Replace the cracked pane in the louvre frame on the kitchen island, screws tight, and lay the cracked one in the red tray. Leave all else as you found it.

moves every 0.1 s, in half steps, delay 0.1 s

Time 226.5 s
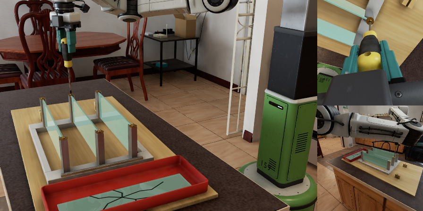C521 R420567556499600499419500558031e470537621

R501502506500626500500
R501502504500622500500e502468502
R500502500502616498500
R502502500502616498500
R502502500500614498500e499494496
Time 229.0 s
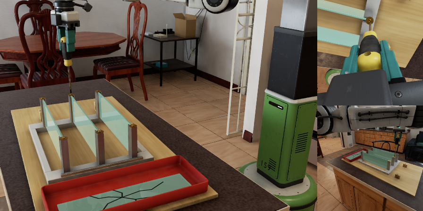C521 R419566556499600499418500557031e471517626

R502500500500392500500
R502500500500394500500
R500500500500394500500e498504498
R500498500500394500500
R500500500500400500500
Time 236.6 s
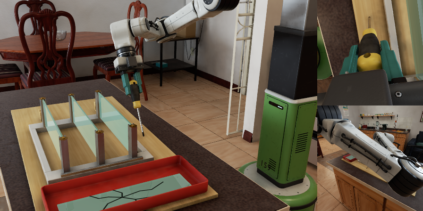C521 R477604552520588457409500458032e506562653

R480556547523500510500
R481558541525502510500
R484558536528500513500
R487554528528500513500
R490548523526500513500
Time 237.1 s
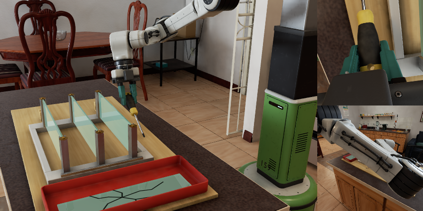C521 R471619564512596475409500458032e506562654

R493544517522500512500
R496542511519500509500
R497542508517500507500
R497538506515500507500
R500532502513500506500
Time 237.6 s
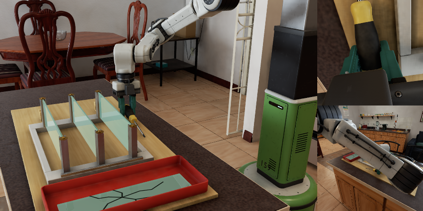C521 R469632568503600494409500458032e502564649

R500518502
hold
R500500502
hold
R500500500500500500511
hold
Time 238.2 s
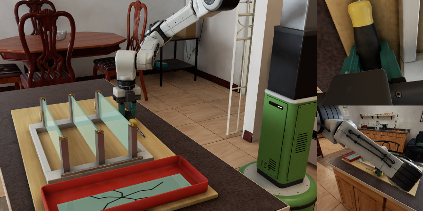C521 R469636569500600500409500458032e501565647

hold
hold
R502494500
R502468500
R500438500500500500540
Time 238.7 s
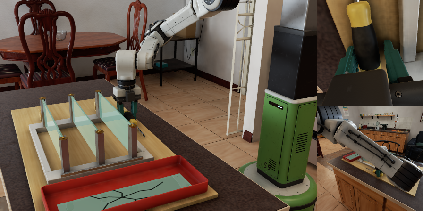C521 R469635568500600500409500458043e501565647

R496412499500500500540
R496398499500500500540
R494392499500500500534
R492392499
R492394497
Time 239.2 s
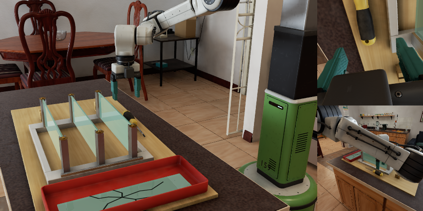C521 R468610568499600500409499458083e497555650

R492400497
R494420499e478446500
R496444499e483446503
R498470500e489460502
hold
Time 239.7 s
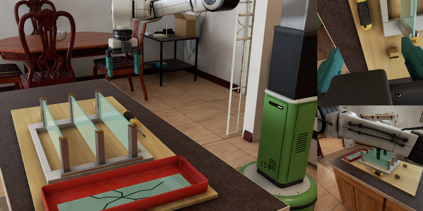C521 R467590568499600500409500458094e490541650

hold
hold
hold
hold
hold
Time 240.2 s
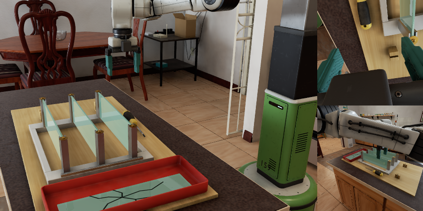C521 R467589568500600500409500458094e490539650

hold
hold
hold
hold
hold
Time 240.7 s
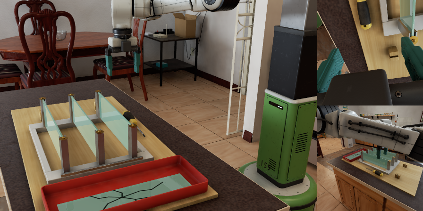C521 R467589568500600500409500458094e490539650

done
